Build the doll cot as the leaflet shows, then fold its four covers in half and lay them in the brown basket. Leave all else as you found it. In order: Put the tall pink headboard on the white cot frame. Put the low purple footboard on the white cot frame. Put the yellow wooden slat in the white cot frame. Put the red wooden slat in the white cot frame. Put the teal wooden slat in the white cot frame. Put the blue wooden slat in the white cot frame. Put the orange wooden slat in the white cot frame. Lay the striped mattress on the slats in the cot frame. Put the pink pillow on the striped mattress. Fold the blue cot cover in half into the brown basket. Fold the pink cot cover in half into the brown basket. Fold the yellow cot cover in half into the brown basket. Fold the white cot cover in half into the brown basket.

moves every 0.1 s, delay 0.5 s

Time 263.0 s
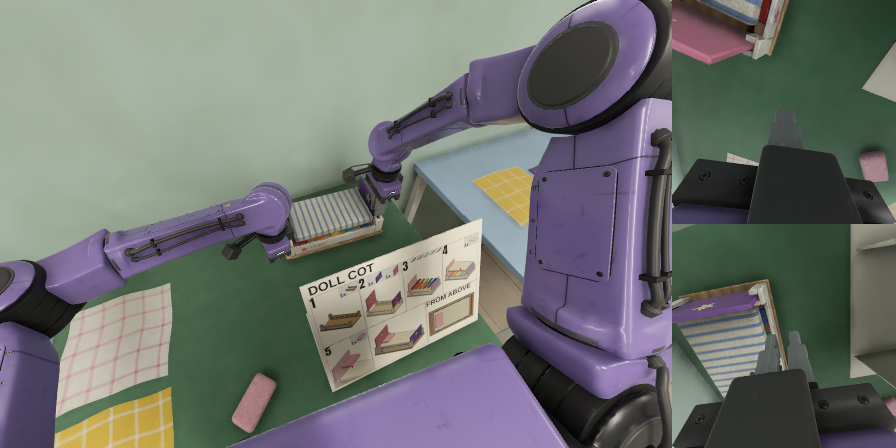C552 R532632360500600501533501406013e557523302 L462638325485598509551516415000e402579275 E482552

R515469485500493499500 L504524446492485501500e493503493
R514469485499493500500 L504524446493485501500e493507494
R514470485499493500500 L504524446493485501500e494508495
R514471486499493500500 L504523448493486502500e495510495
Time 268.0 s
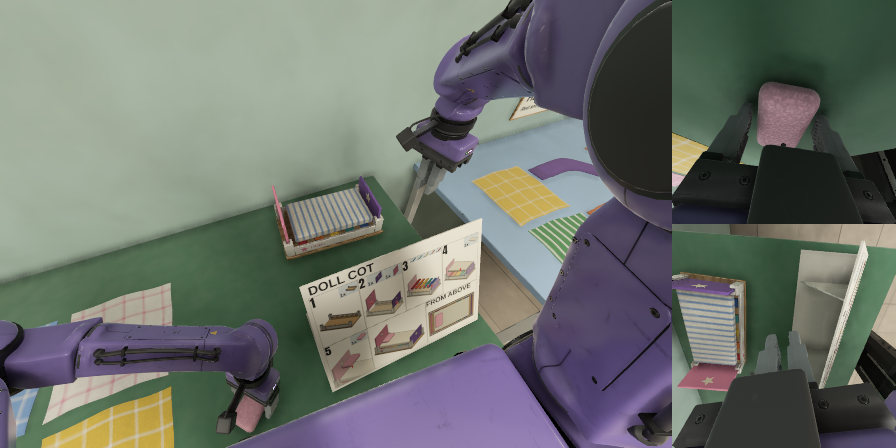C552 R550593342500600500560500420013e537507265 L457672254486594468591499459071e387590260 E482552

hold
L500500500500500500497
hold
L500500500500500500497
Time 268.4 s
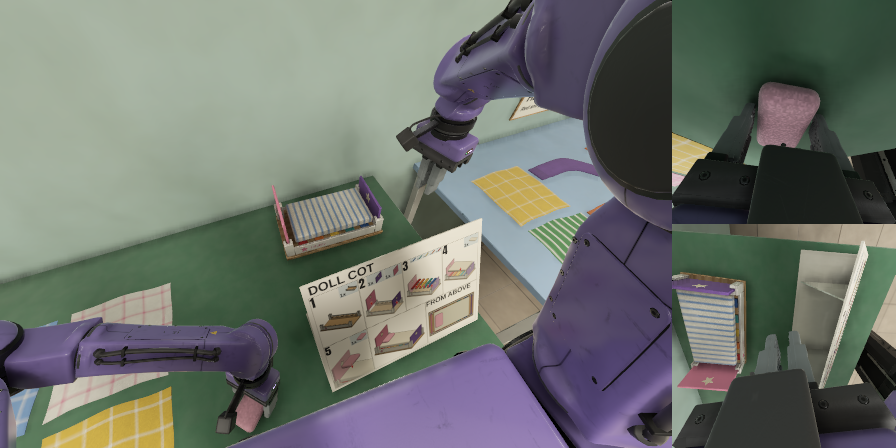C552 R550593342500600500560500420013e537507265 L457672254486594468591499459065e387590260 E482552

hold
L500500500500500500497
hold
hold
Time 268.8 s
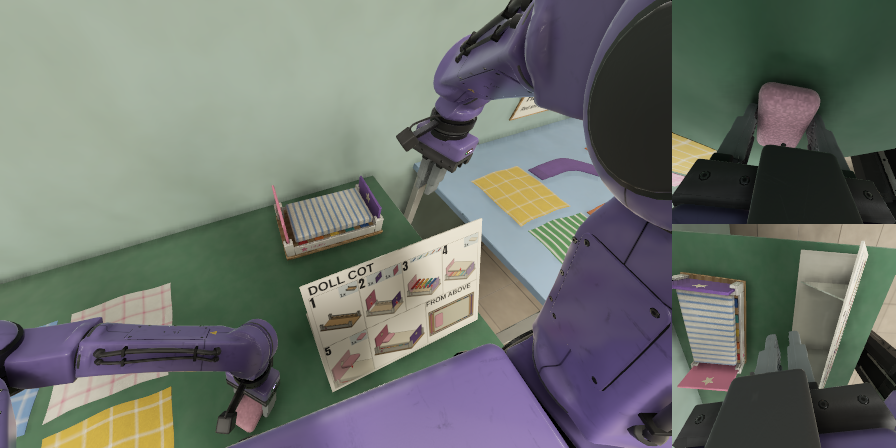C552 R550593342500600500560500420013e537507265 L457672254486594468591499459059e387590260 E482552

L500500500500500500497
hold
hold
L500500500501500500497
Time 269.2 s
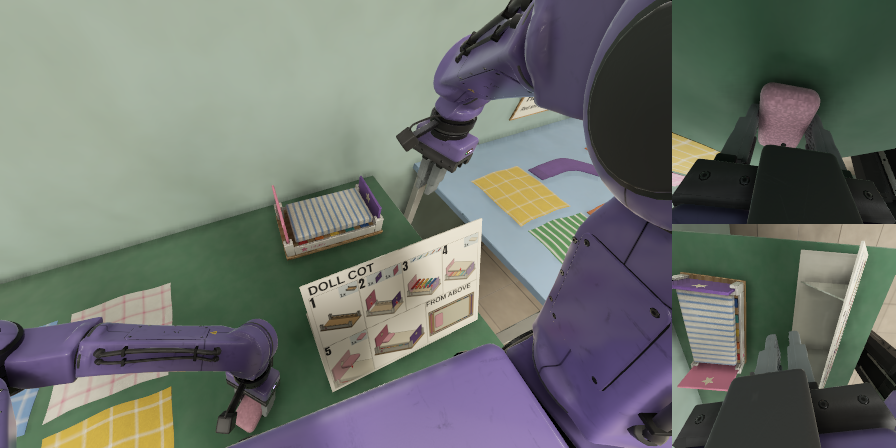C552 R550593342500600500560500420013e537507265 L457672254486594468591499459054e387590260 E482552

hold
hold
L496485508500503500497
L491471518500506500500e496479500
L484464528500512500500e493473498
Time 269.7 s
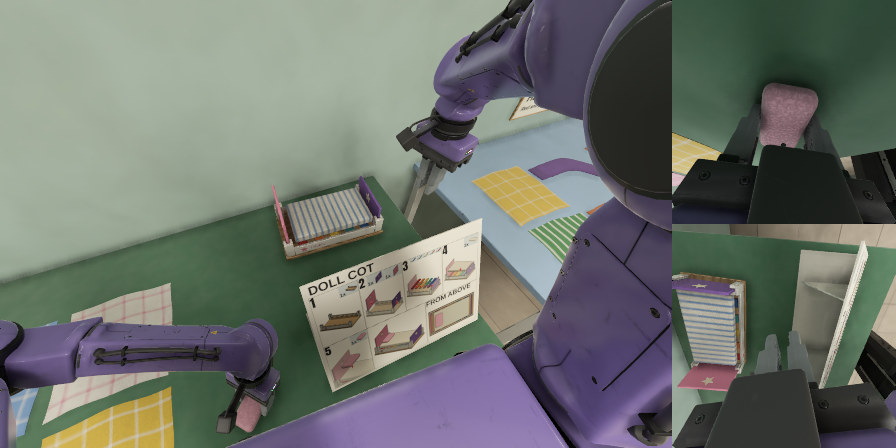C552 R550593342500600500560500420013e537507265 L457672254486594468591499459051e387590260 E482552

L479467533500516500497e494476496
L476471536499520500500e496478497
L475472537499521501500e496480497
L475472538500522501500e497482497
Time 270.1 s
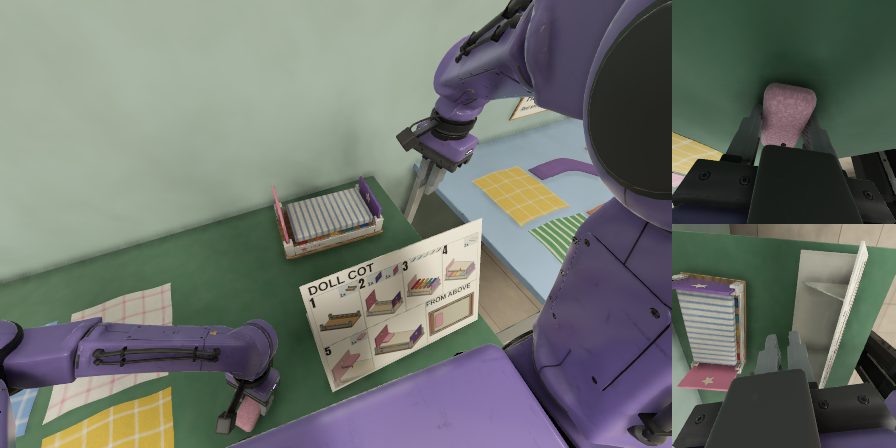C552 R550593342500600500560500420013e537507265 L457671254486594469591500458048e387589260 E482552

L476473538500522501500e497485497
L481475537500522500500
L487477537500522500500
L495480536499522500500
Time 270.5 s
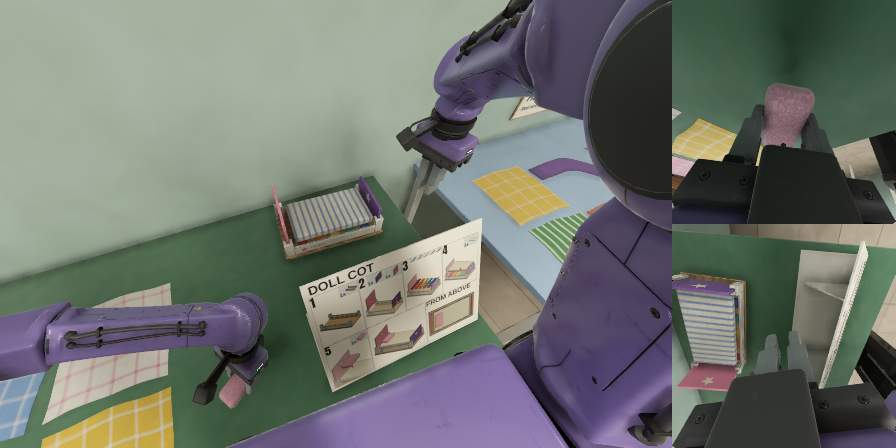C552 R550593342500600500560500420013e537507265 L450659265481594472582499443045e384581258 E482552

L502482536499522500500
L506483536499522500500e513497516
L507483536499522500500e514499516
L507484535499521500500e515500516
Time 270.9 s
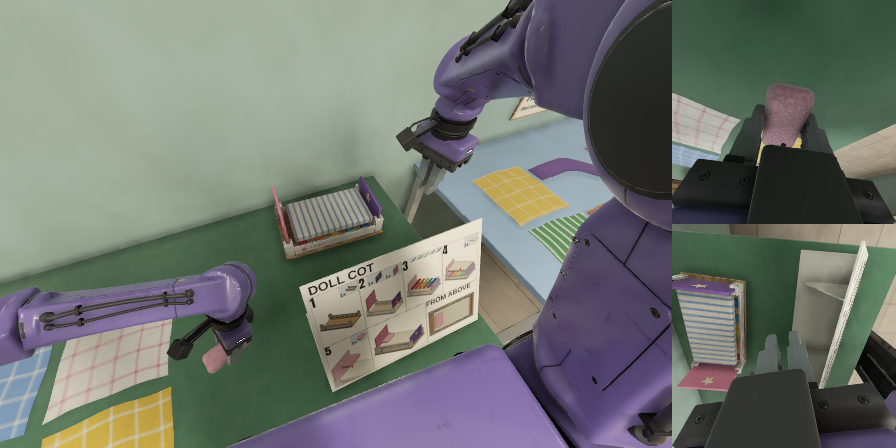C552 R550593342500600500560500420013e537507265 L443651276475594477567499426044e383575257 E482552

L507484535499521500500e513500514
L507484535499521500500
L507484536499522500500
L507484536500522500500
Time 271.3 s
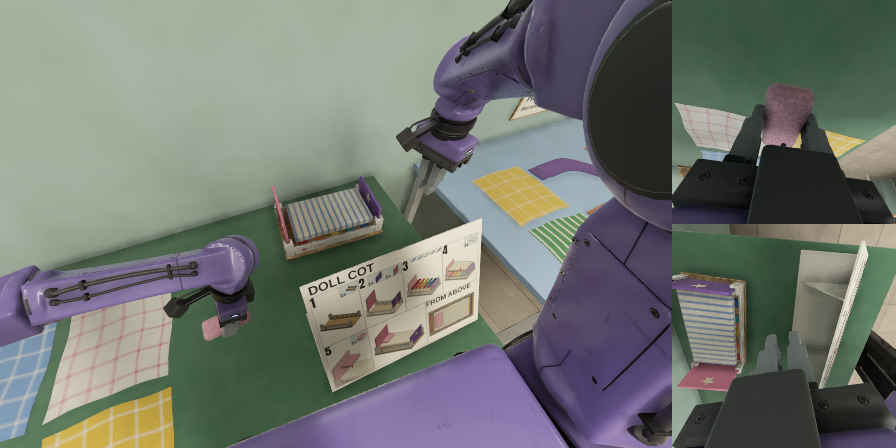C552 R550593342500600501560500420013e537507264 L442643291470594483543498410045e386572261 E482552

L507484536500522500500
L507484535500522500500e513506511
L508484535499522500500e512508510
L513488536499522500500e518511514
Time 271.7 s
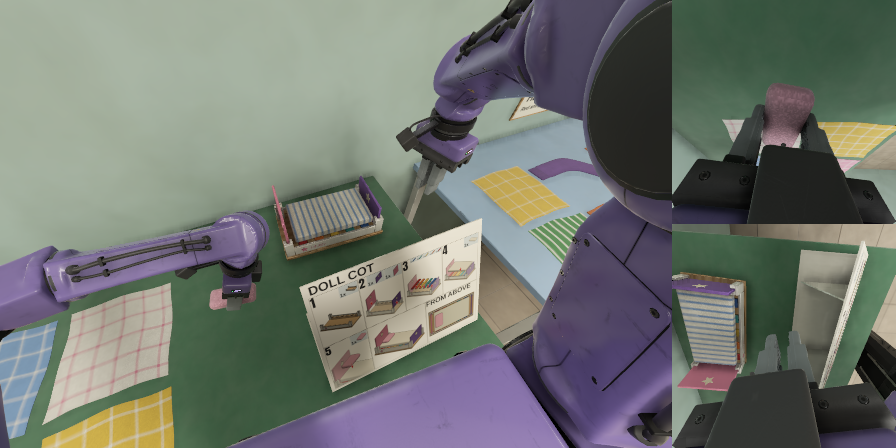C552 R550593342501600501560500420013e537507265 L444638303466594490518496402045e391572267 E482552

L519491536499521500500e523510517
L525495536499521501500e527512517
L528496536499522501500e531515518
L529498535499522501500
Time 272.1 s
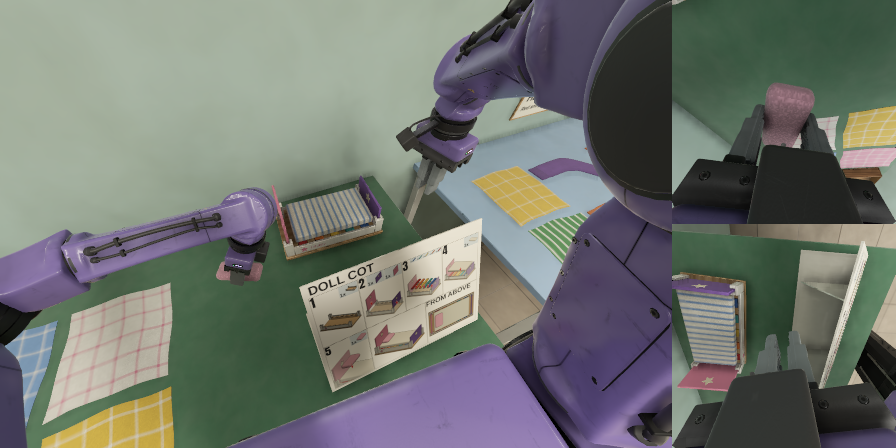C552 R550593342501600501560500420013e537507264 L447632315465594498492495400045e396572271 E482552

L529498535499522501500
L529498535499522501500
L529497536499522501500e536515512
L529497536499522501500e537516510
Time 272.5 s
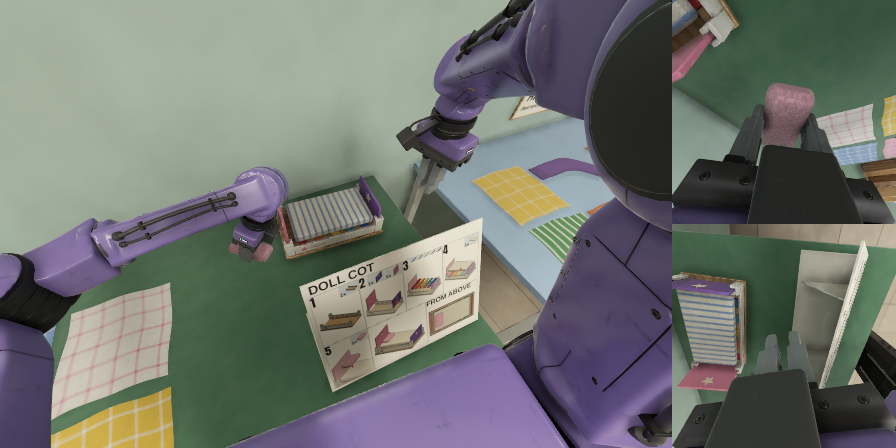C552 R550593342501600501560500420013e537507264 L452628328465594505467493406045e404575276 E482552

L529498536499522501500
L528501536500522501500
L525506536500522501500
L517517536501522500500
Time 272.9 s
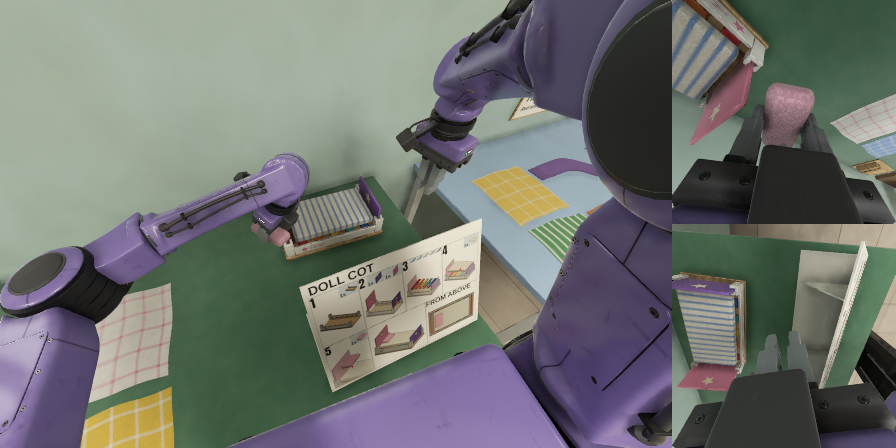C552 R550593342501600501560500420013e536507265 L461628338466593511447490416045e415581282 E482552

L510528536501522500500
L504536537502522499500
L502537535502521500500e521512499
L501526525502515500500e515509499
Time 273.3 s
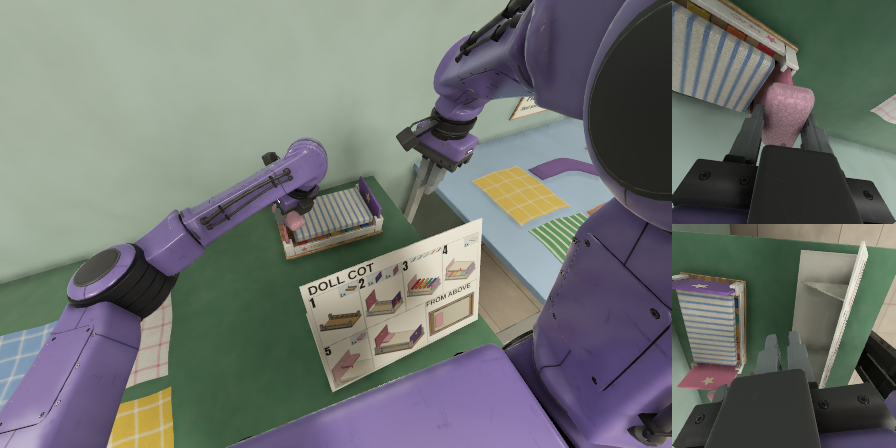C552 R550593342501600501560500420013e536507264 L472627352469593518425487435045e429584285 E482552

L501513513e508506499
hold
hold
hold
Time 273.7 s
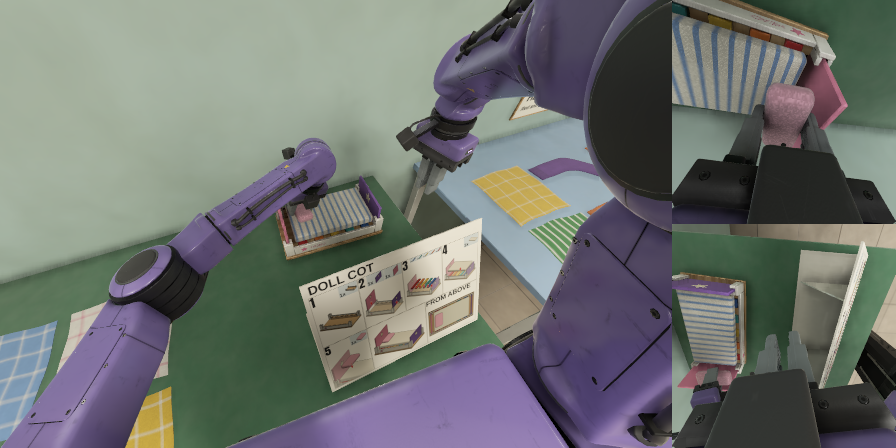C552 R550593342500600501560500420013e536507264 L477633363473593524412486454045e439587286 E482552

L500500501
hold
hold
hold
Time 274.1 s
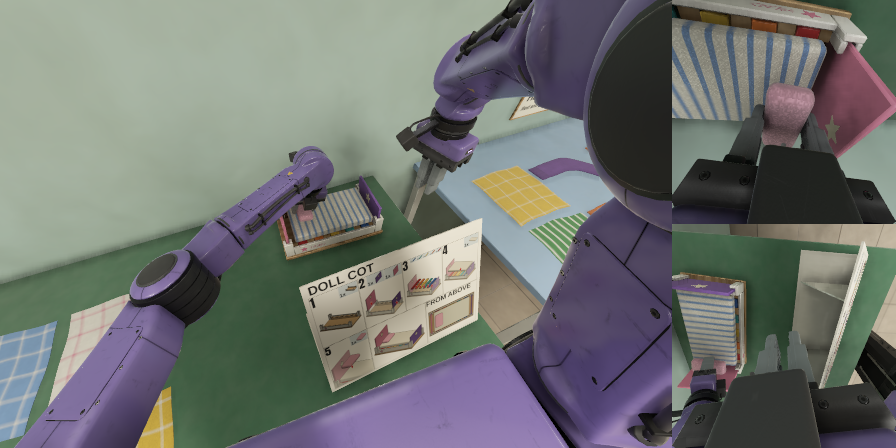C552 R550593342500600500560500420013e536507264 L477641371477593528406487469045e443590285 E482552

L496510502
L493519505
L491524506
L494520506
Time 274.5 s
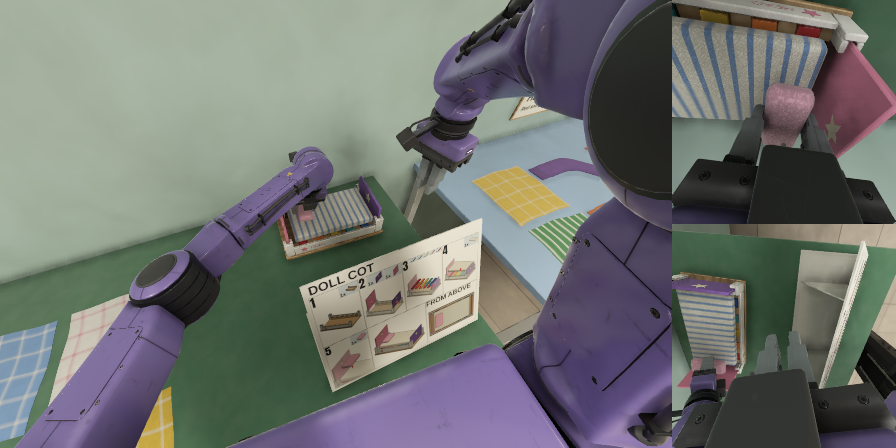C552 R550593342500600500560500420013e537507264 L477641371478593529406487469045e443590285 E482552

L496514503
L499508501
L500504500
hold
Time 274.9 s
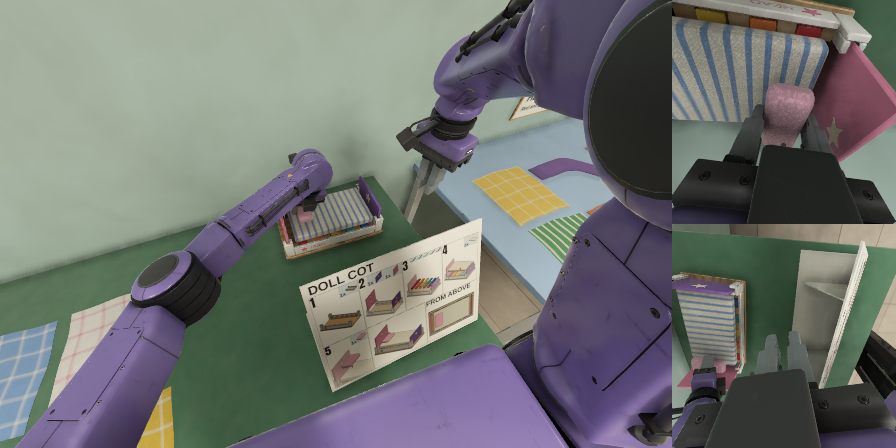C552 R550593342500600501560500420013e537507265 L477643372477593529406487469045e443590285 E482552

hold
hold
L500500500500500499522
hold
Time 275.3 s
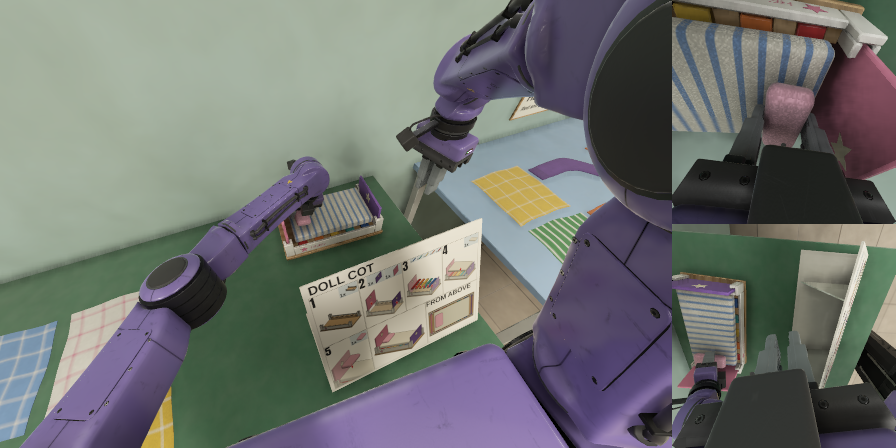C552 R550593342500600500560500420013e537507264 L475650373477593529406487469045e445592285 E482552

hold
hold
hold
hold
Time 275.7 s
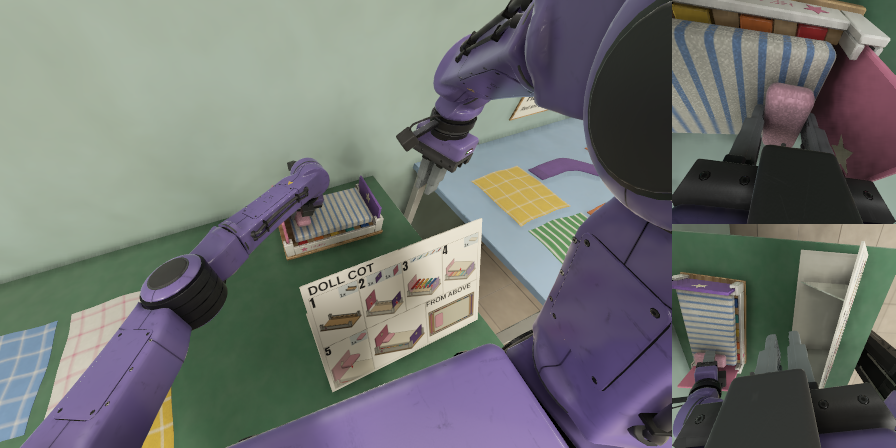C552 R550593342500600500560500420013e537507264 L475650373478593529406487469046e445592285 E482552

L503481495
L506464490500499500500e486492502
L505451482500494499500e479490502
L503451474499489498500e479490502
L501451469498484497500e479488501
L499453467498482497500e480485501
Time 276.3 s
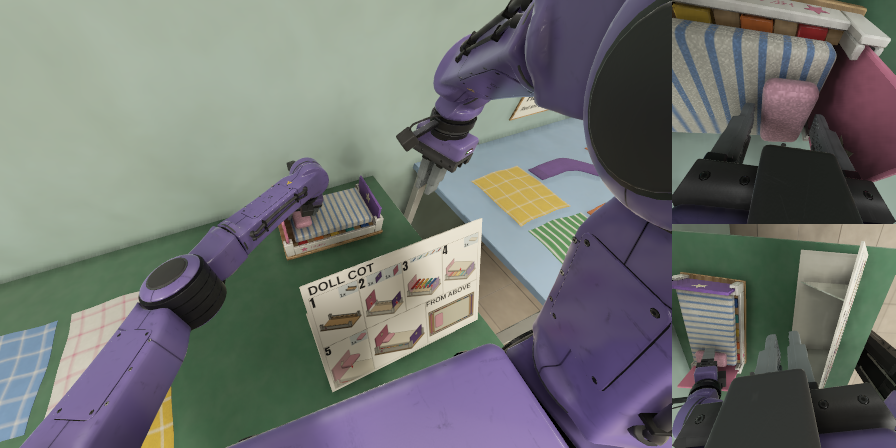C552 R550593342500600500560500420013e537507264 L475650373478593529406488469067e445592285 E482552

L491462466498481497500e476489499
L483472466498480496500
L474483466498480495500
L469489466498479494500
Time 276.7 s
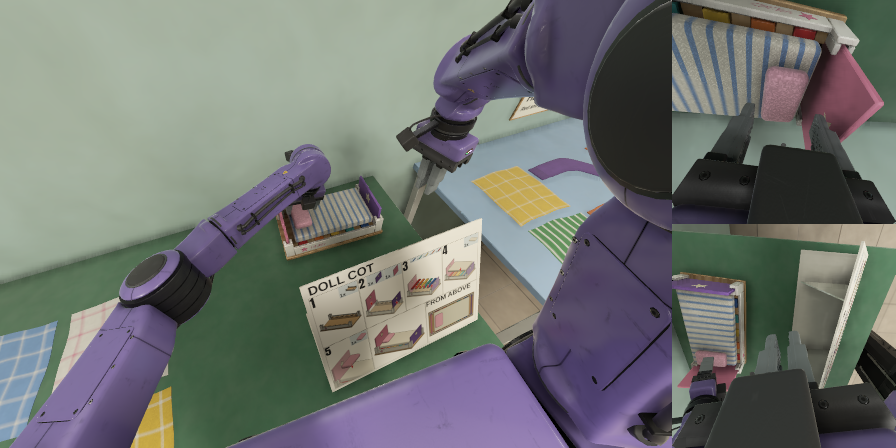C552 R550593342500600500560500420013e537507265 L476637368478593528407489464067e438589285 E482552

L466492466497479494500e457491488
L466493466497479494500e457490485
L466493466497479495500e460489484
L467493466497479495500e459489480
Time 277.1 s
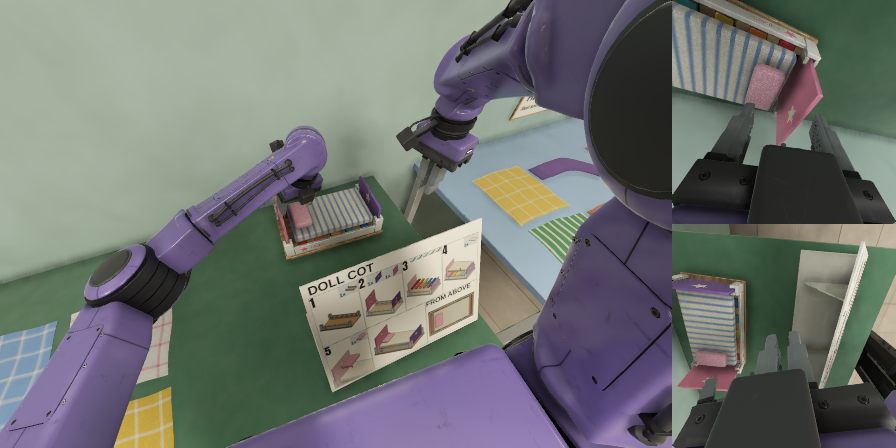C552 R549593342500600500560500420013e536507265 L474623357477595522417492445067e429585285 E482552

L467493466498479495500
L466492466498479494500
L466493466498479494500
L466493466498479494500e463489470
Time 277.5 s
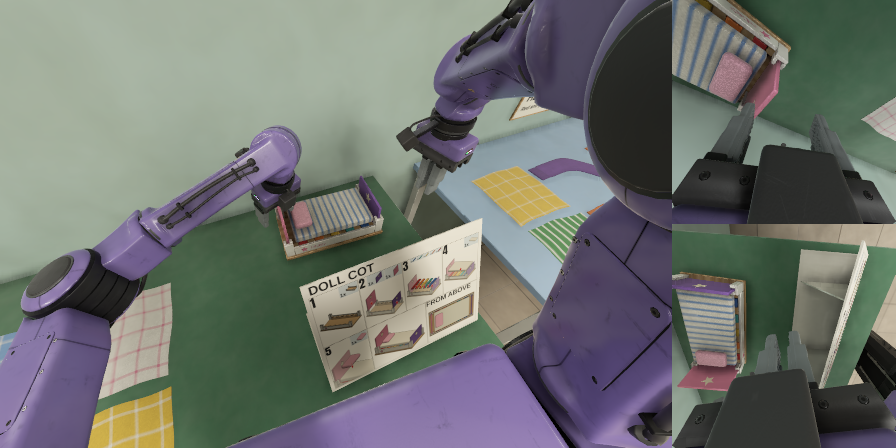C552 R550593342500600500560500420013e537507265 L464620345479597515432497427067e414582281 E482552

L465496463498480495500e464492467
L463499461498481495500e463496461
L461502459498482496500e464498456
L460503458499482496500e466500452
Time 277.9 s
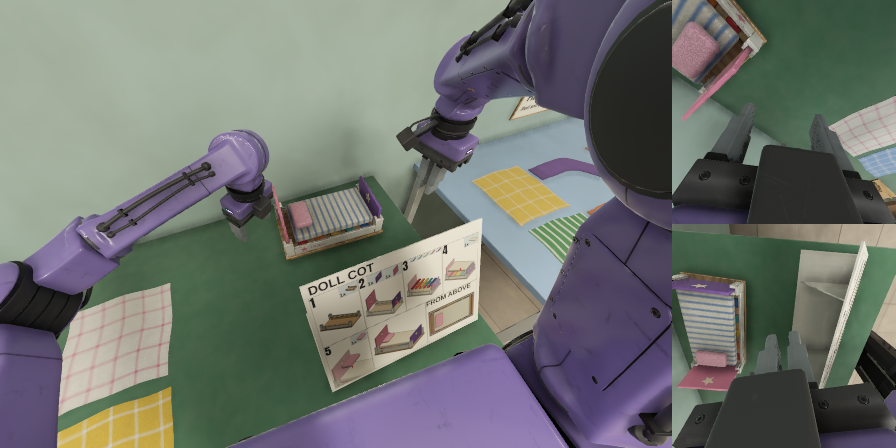C552 R550593342500600500560500420013e537507265 L452617334482598509452500412067e400578274 E482552

L460503458499482496500e469500449
L460503458499483496500e472500446
L460502458499483496500e476500443
L460502458499483496500
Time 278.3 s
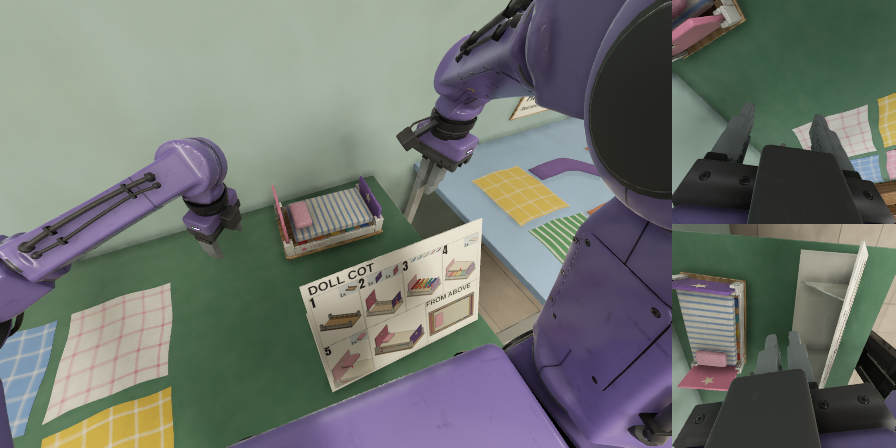C552 R550593342500600500560500420013e537507264 L440616322488599505473501404067e387576262 E482552

L460502458499483496500
L460503458499482496500
L460503459499482496500
L463503461499484496500
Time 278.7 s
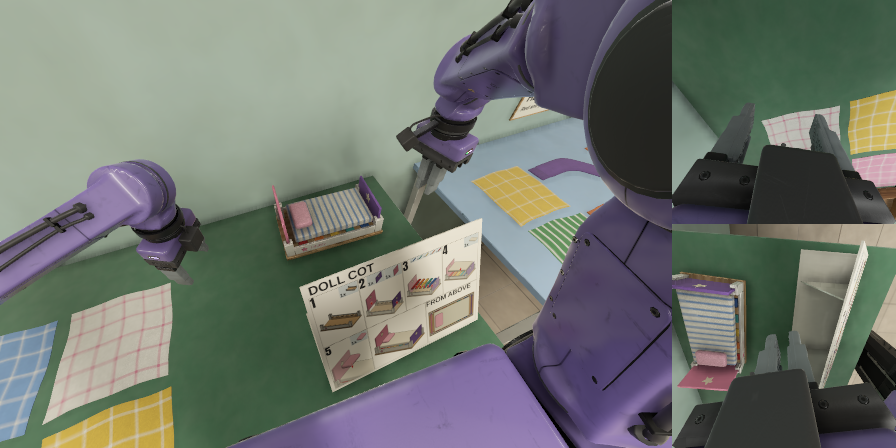C552 R550593342500600500560500420013e537507265 L427617308492600502494502400067e376576245 E482552

L474502472499489497500
L486501485499494499500
hold
hold
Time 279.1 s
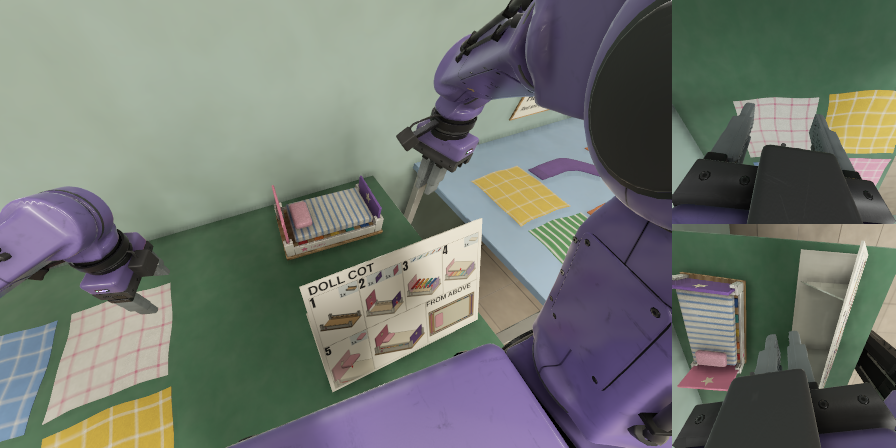C552 R550593342500600500560500420013e537507265 L414617296496600501511501401067e369575224 E482552

hold
hold
E507500
E527498
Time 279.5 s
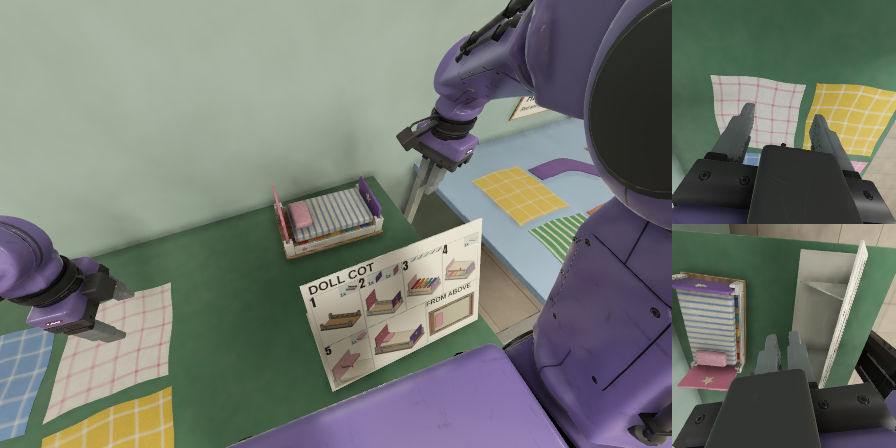C552 R550593342500600501560500420013e537507265 L403618284500600500528500404067e369575208 E482552

E557495
E590491
E619488
E640486
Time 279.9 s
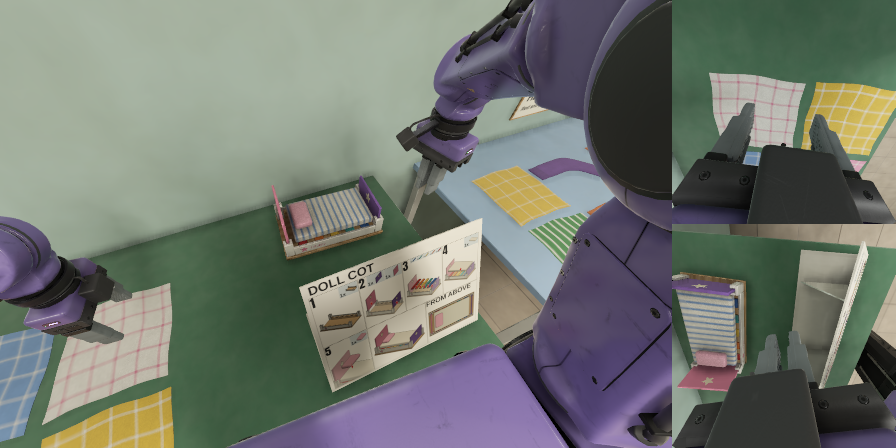C552 R550593342500600500560500420013e537507264 L403618283500600500529500404067e369574208 E482552

E651486
E651486
E639487
E618489
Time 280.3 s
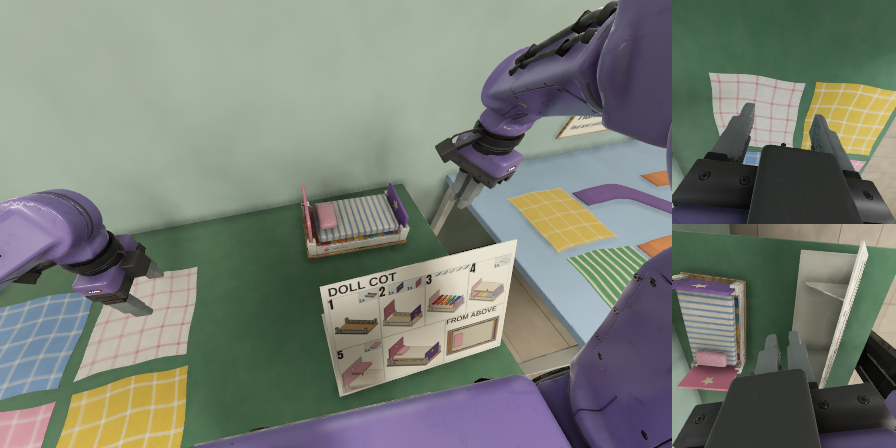C551 R571593330501600500544500410013e543508257 L415618301500600500510500401067e368575233 E493551

E587491
E552495
hold
hold
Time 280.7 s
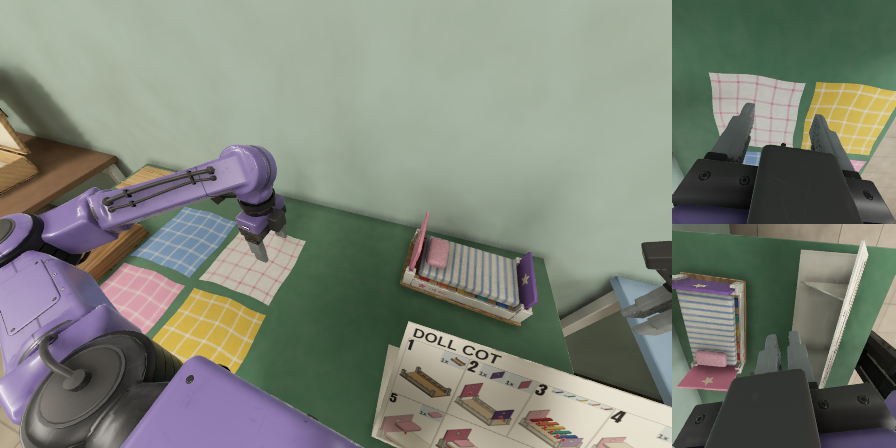C548 R613594280501600500492500400013e552509231 L465620335500600500458500409067e389576301 E524548

hold
hold
hold
hold
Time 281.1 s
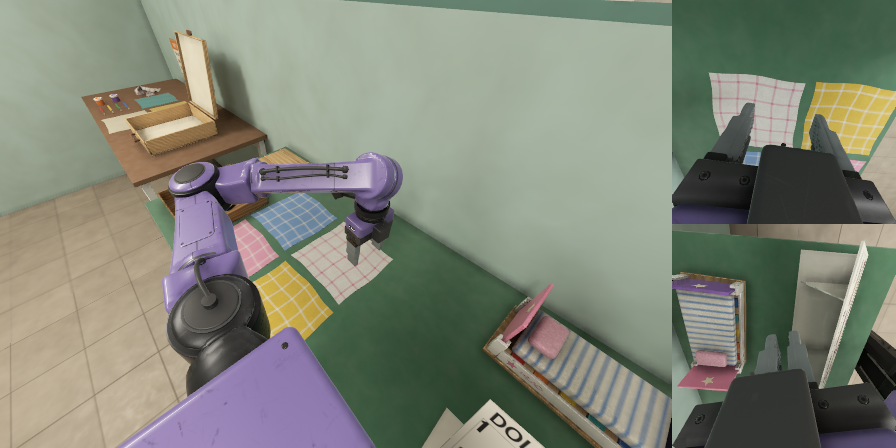C546 R625596221501600500446500416013e548510206 L520621339500600500420500440067e437577344 E552545

E498500
E483503
E455508
E421514
E390520
E370524
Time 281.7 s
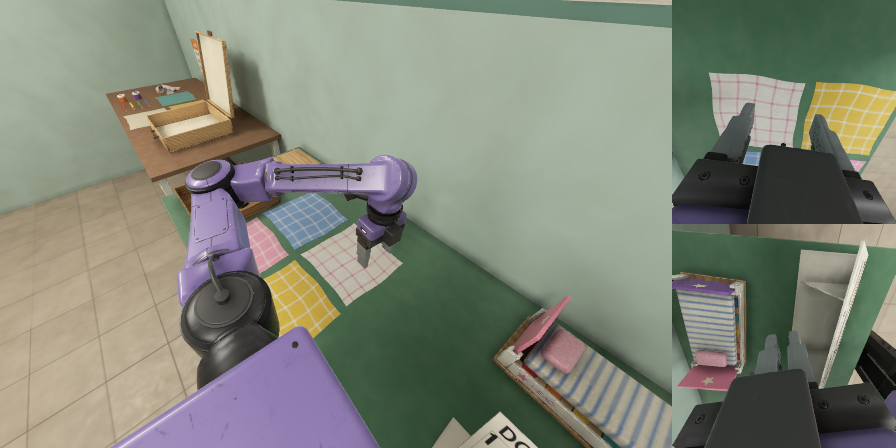C545 R625596214501600500441500419013e547510204 L526621338500600500417500444067e443577348 E555545

E363525
E372523
E395519
E429513
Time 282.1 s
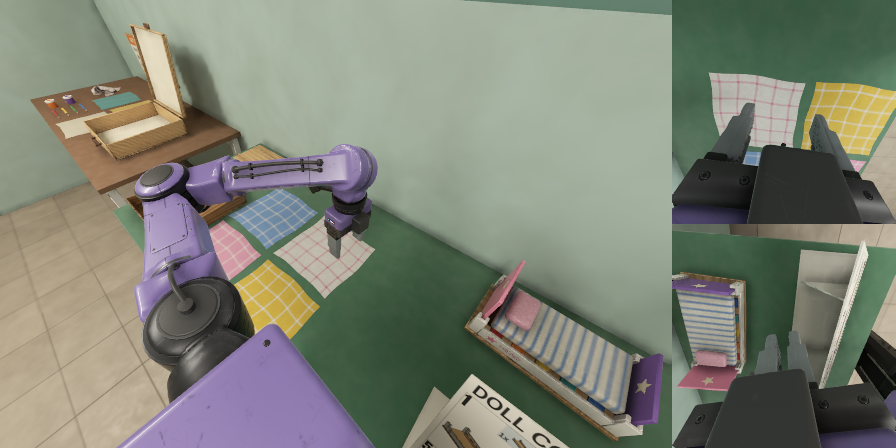C548 R625595240501600500459500409013e551509214 L502620341500600500430500428067e420576333 E543547

hold
hold
hold
hold
